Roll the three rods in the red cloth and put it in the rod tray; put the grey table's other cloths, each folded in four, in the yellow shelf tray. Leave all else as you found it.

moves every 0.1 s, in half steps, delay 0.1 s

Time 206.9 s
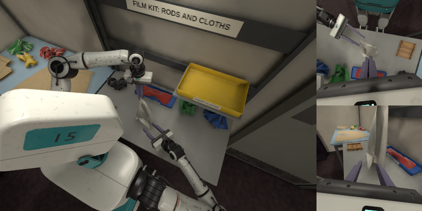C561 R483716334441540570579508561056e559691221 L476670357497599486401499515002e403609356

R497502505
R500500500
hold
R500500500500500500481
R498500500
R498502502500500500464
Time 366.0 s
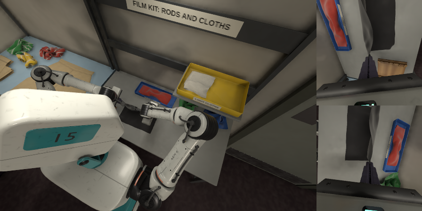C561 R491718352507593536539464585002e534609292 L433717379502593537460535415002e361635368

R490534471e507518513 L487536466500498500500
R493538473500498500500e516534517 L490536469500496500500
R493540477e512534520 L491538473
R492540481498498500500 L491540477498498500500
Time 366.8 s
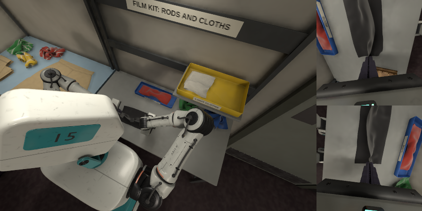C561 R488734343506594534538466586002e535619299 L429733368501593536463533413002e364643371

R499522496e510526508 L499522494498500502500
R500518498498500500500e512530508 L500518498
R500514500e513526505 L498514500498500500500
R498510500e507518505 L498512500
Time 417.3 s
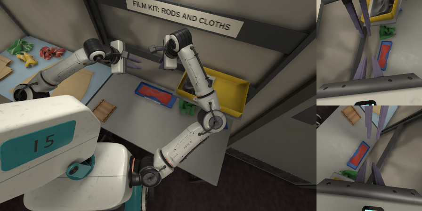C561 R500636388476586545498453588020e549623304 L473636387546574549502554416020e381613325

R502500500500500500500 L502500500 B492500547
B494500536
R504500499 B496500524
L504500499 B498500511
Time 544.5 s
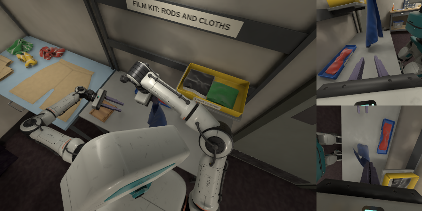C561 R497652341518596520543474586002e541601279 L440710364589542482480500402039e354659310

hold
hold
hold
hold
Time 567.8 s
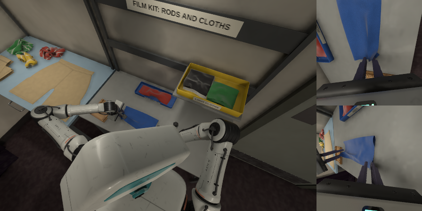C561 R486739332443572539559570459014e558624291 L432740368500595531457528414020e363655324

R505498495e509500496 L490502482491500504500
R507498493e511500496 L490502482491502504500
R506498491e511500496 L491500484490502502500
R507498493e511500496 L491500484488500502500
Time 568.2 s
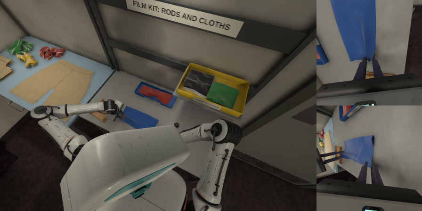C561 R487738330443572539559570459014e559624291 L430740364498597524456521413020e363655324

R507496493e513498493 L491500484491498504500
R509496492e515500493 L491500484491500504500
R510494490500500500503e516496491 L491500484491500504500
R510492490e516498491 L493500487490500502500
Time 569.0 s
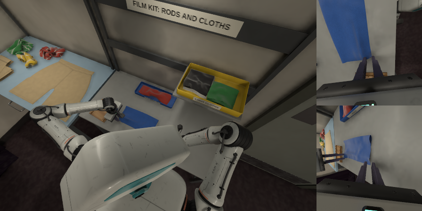C561 R492735326442572539559570459018e567622286 L426739358494599510456507411020e362655324

R525472491502500498505e535482469 L501464494494500499500
R527474491511492496500e542490465 L510468498493502497500
R531474490521482492503e555502458 L520474500495500495504
R533476489527478491500e562510455 L533478502495500497500
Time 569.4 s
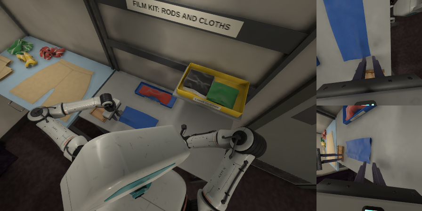C561 R497729324443571541561570463023e574619280 L427732356496600505455503411023e361655322

R535476489527478491500e567516448 L542480504495500497500
R535480489527478491500e565520446 L546486505495500495500
R533480491527478491504e558522444 L548490505495500495500e531488535
R531482492527478491500e550524445 L545496503495500497500
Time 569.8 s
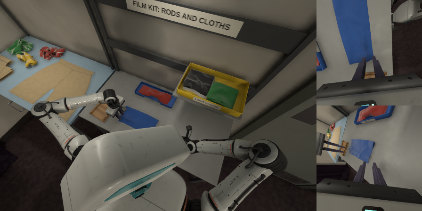C561 R505724322441567545570570489026e588622269 L435728357499600502456501410025e366651328

R529482492527480491500e548526444 L544498504495500497503
R529484492525480491500 L542498506
R527484493525480491503 L544500506497500496504
R525486493527480491500 L544502506495500497500
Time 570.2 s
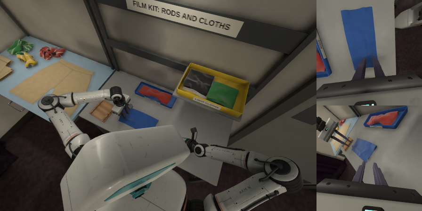C561 R512720320438562548575565514030e599628256 L445727358501600499456499410025e374648336

R525486491527478491500 L544500504
R525488493525478491500 L544500504497500496500
R525488493525480491503 L544500504
R523488493527480491500 L542500504497500496500
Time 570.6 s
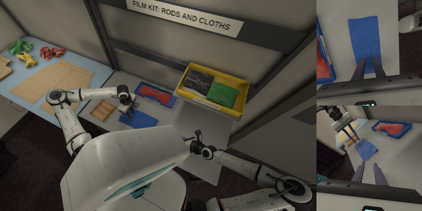C561 R517717318434557550575554538033e607637242 L455727359503600496456497410029e382646342

R523490493527480491500 L540500504497500496503
R525490493527480491500 L539500502498500498500
R525490493527478491500 L537502503
R523490491529478490500 L537504503
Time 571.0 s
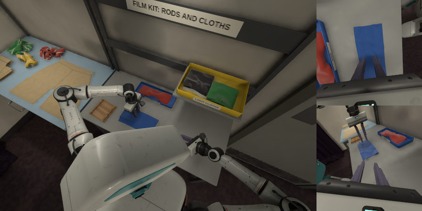C561 R523715317431552550571538559036e611652227 L464727360505600494456496410029e389646346

R521490492529478492503 L537504503
R519490492529476490500 L535506501498500500500
R521492494529476490504 L535508501
R519492494529478490500 L533508502
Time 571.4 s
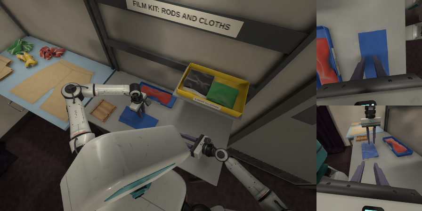C561 R528713315426546548561519577036e611660218 L472728360504600493455495411032e397645350

R517494493527480491500 L531506500
R511496496517488495500 L518504500
hold
hold
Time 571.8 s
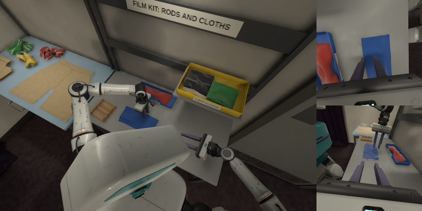C561 R531711313422543546551500586040e610662215 L478730360504600493455495411032e403646352

R498500500500500500500
L502500500
R500500500 L504500499
L508500498
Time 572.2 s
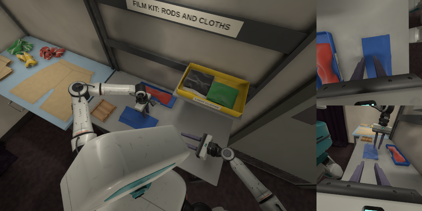C561 R531711313422542546550500586040e610662215 L478730360504600493455495411032e403646352

L511500496498502502500e515490503
L517502495
L523502491500502502500
L527506491500502502500
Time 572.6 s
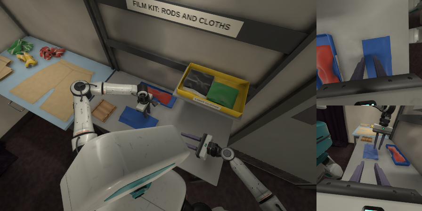C561 R531711313422542546550500586040e610662215 L481730359503600492455494411032e406645353

L531510490501502504500
L535514489501502504500
L535518489501504504500
L533520489500504502500
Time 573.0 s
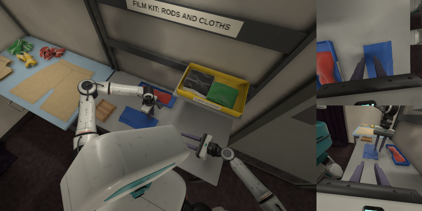C561 R531711313422542546551500586040e610662215 L487732357500600493453493412032e415645355

L531524490500502502500
L527524493
L520526496
L510526498
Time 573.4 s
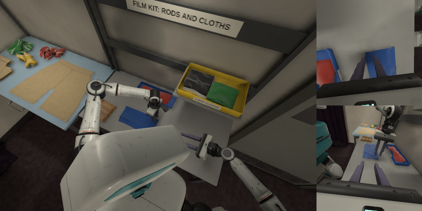C561 R531711313422542546551500586040e610662215 L494737355498600493452493413032e423648356

L505522497
L502516498
L500512500
L500510502
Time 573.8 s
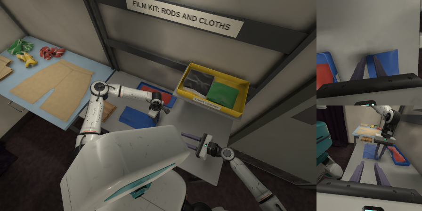C561 R531711313422542546550500586040e610662215 L496742354498600493452493413032e426650356

hold
hold
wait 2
L500504500
L500506498
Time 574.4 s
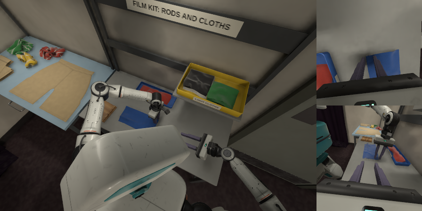C561 R531711313422542546550500586040e610662215 L496743355498600493452493413032e426651356

L500506498
L500506500
L500508500
L500508498500502500496
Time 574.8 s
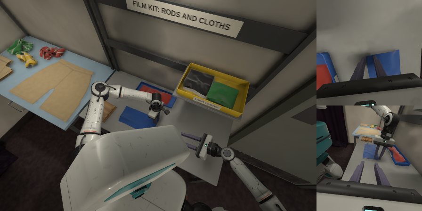C561 R531711313422542546550500586040e610662215 L496744355498600493452493413031e426651356

hold
L497506496498502502491
L497506495
L496506493496500501490
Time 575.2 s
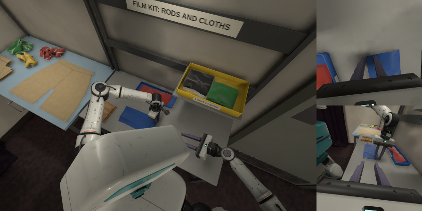C561 R531711313422542546551500586040e610662215 L495744354498600494451494413027e426651356

L496506491494500501500
R500500500 L496506493495500503495
L494508491
L494508491496500503493
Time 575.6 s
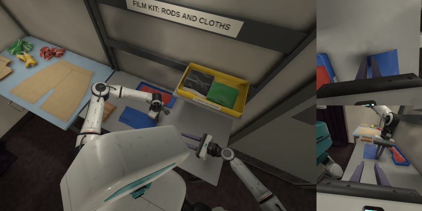C561 R531711313422542546550500586040e610662215 L495744354497600491451491413013e426651356

L494508489495500503493
L494508491495500503494
L494508489496500501494
L494508489498500500494
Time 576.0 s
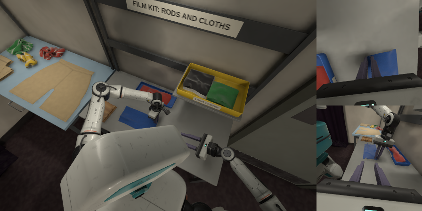C561 R531711313422542546550500586040e610662215 L495744353496599490452489413012e427652356

hold
L495508493496500503500
hold
hold
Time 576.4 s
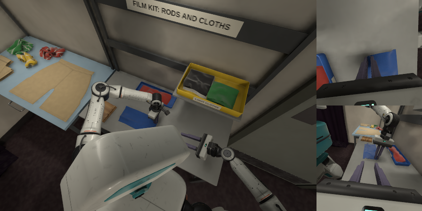C561 R531711313422542546550500586040e610662215 L495744353496599490452489413011e426652356

hold
hold
L497502496496500503500
L494506491491500504500
hold
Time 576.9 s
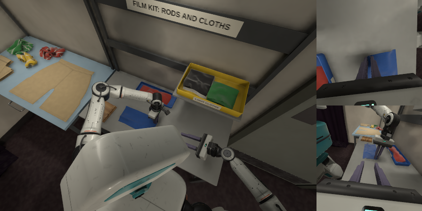C561 R531711313422542546550500586040e610662215 L494744352495599488452487413011e427652356

L494504491496500503500
hold
L494504491
L496502491
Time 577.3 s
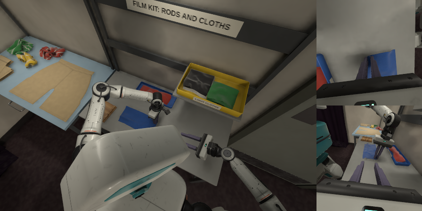C561 R531711313422542546550500586040e610662215 L494744352494599487452486414011e427652356

L496500493
L495496497500500500500
L494490499502500498500
L492480502503500493500
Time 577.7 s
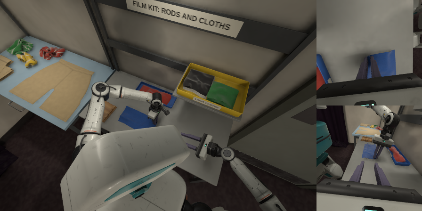C561 R531711313422542546550500586040e610662215 L493743350494599487452486414011e426652356

L488474502500500492500
L483468505500502490500
L481466506500504490500
L487478505499502494500
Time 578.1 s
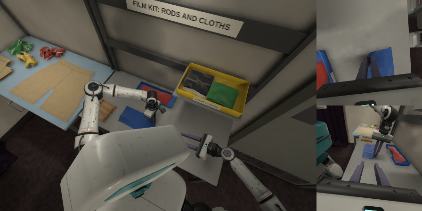C561 R531711313422542546550500586040e610662215 L490737351501599488450490414011e418649355

L496494501
hold
hold
hold
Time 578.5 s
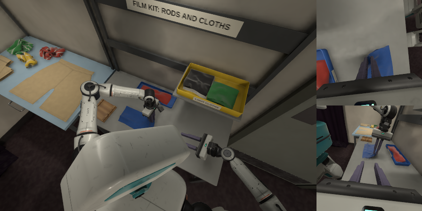C561 R531711313422542546551500586040e610662215 L489735351502599487449490414011e415649355

L496498501
L494494501500500498500
L492490502
L490488502500502498500
L489486504499502496500
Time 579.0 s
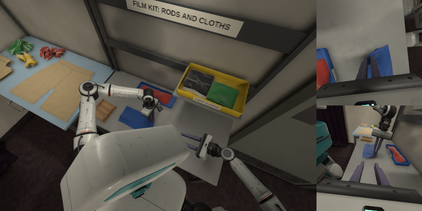C561 R531711313422542546550500586040e610662215 L488734352503599487449490414011e413648355

L486484503499500496500
L482480504499500496500
L480478504501502494500
L476472505500502492500
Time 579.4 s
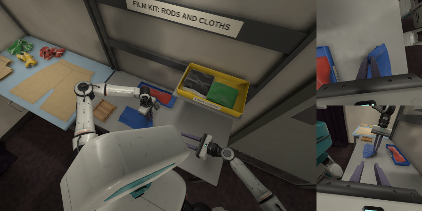C561 R531711313422542546550500586040e610662215 L485730352506599487448492415011e407647353

L475466505498502492500
L473462505498502492500
L471460506498502492500
L468454504498502490500
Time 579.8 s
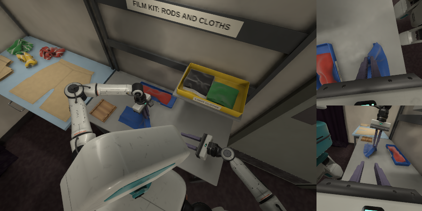C561 R531711313422542546550500586040e610662215 L479723354513598486447495416011e397646350

L468450504498504490500
L466446505498504490500e454488473
L466444505498506490500
L468442504498506488500
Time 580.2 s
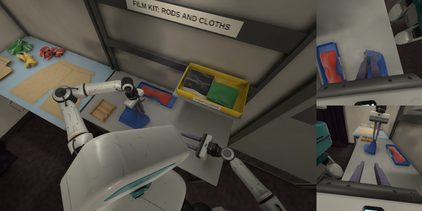C561 R531711313422542546550500586040e610662215 L472712355520597485445499417011e386645344

L470442504498506490500
L476444503498504490500
L480444502498504490500
L484446503498506492500
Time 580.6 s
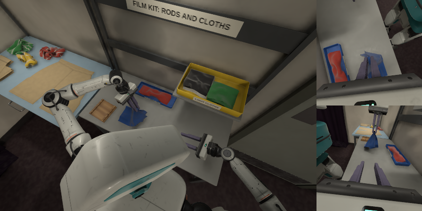C561 R531711313422542546550500586040e610662215 L466699355528595483441503419011e378645339

L486450503497506495500
L490454502497506496500
L492456502499504496500
L492462500499504496500
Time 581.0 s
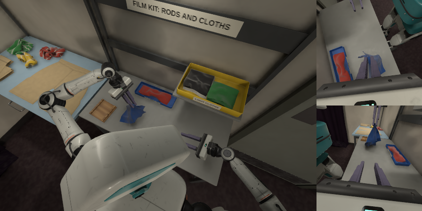C561 R531711313422542546550500586040e610662215 L463688356532593480438505422011e376644337

L494468501
L496472501500502498500
L498476500500504498500
L498482500e500492498
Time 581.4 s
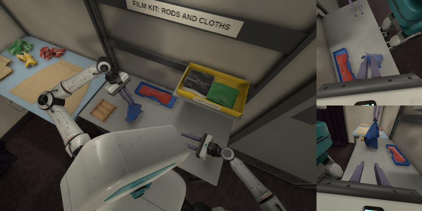C561 R531711313422542546550500586040e610662215 L461680356534592480437506423011e376642336

L500486500500502498500e499488496
L500486500e500494498
L500488500
hold
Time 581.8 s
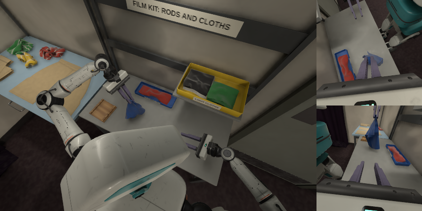C561 R531711313422542546550500586040e610662215 L461677356534591479435507424011e376641336

hold
hold
hold
hold
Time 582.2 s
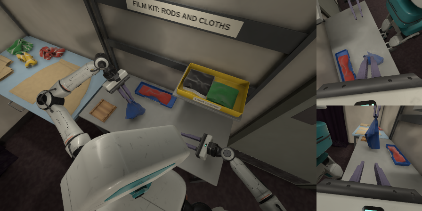C561 R531711313422542546550500586040e610662215 L461676356534591479435507424011e376640336

L498500500500500498500
hold
L500500500
hold
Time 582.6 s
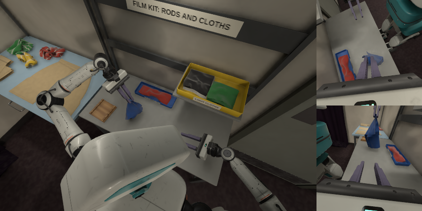C561 R531711313422542546550500586040e610662215 L461676356535591479435507424011e376641336

hold
hold
hold
hold
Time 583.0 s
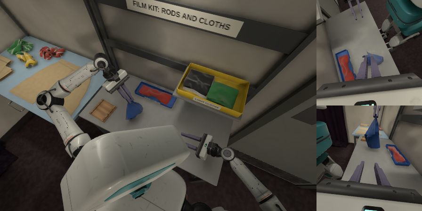C561 R531711313422542546550500586040e610662215 L461676356535591479435507424011e376641336

hold
hold
hold
hold
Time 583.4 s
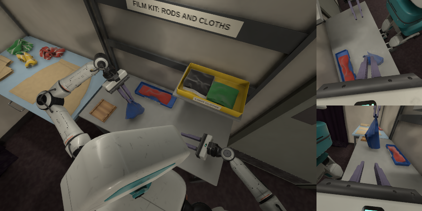C561 R531711313422542546550500586040e610662215 L461676356535591479435507424011e376641336

hold
hold
hold
hold
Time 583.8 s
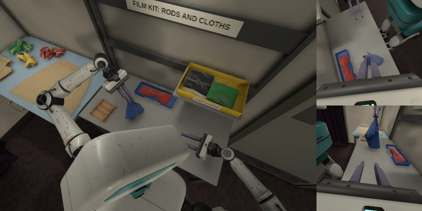C561 R531711313422542546550500586040e610662215 L461676356535591479435507424011e376641336

hold
hold
hold
hold
